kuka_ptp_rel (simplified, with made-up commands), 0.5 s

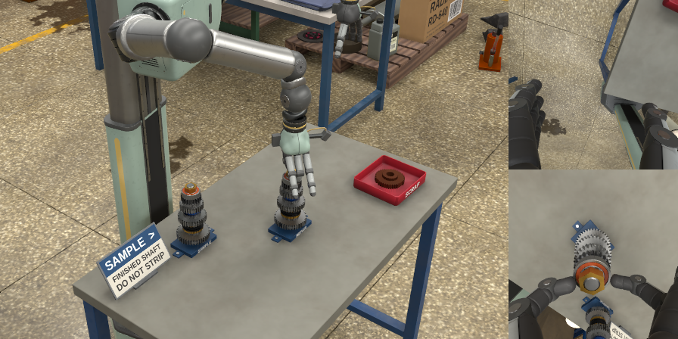R joints 117 36 -129 105 -63 16 -154, 528 -225 1000, -1 0 -100, 64 -77 -1, 40, tips 0 -30 129, 23 103 129, 0 28 130, -23 102 129. L joints 142 63 -136 113 -84 20 -139, 452 402 1106, -1 0 -100, 0 -100 0, 126, tips 0 76 145, 23 -74 147, 0 -74 147, -23 -74 147. Torso joints 793. Base. Camera 1087 -1655 2048, -35 75 -56, 91 43 0

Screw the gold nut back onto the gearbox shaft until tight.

R: PTP_REL {A1 -0.23, A2 0.11, A3 0.26, A4 -0.14, A5 -0.15, A6 -0.16, A7 1.66}
R: GRIP(24.1)
R: SET_thumb({thumb_x 0.0, thumb_y 7.2, thumb_z -1.7})
R: SET_index({index_x 0.0, index_y -2.2, index_z 1.7})
R: SET_middle({middle_x 0.0, middle_y -11.8, middle_z -2.9})
R: SET_ring({ring_x 0.0, ring_y -1.9, ring_z 1.9})
L: PTP_REL {A1 -0.04, A2 -0.06, A3 0.00, A4 -0.05, A5 0.03, A6 0.02, A7 0.00}
